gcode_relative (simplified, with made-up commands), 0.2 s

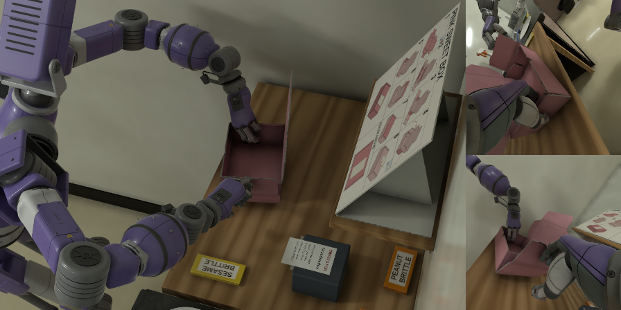R 522 -163 954, 35 35 -87, 63 60 50, 52, tips 15 13 124, 24 79 125, 6 80 125, -10 40 66. L 605 139 874, 46 4 -89, 14 98 12, 3, tips 15 -45 123, 22 -64 124, 5 -64 123, -10 -43 56. Base. Camera 419 -1265 2304, 6 68 -73, 99 -13 -4

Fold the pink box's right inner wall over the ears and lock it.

T1 G91 G1 X2.1 Y5.2 Z-5.2 A-1.0 B1.0 C1.8 S52.5
T1 M100 (index) 0.3 1.1 0.0
T2 G91 G1 X-0.1 Y-0.5 Z0.3 A0.9 B-0.2 C-0.1 S0.1
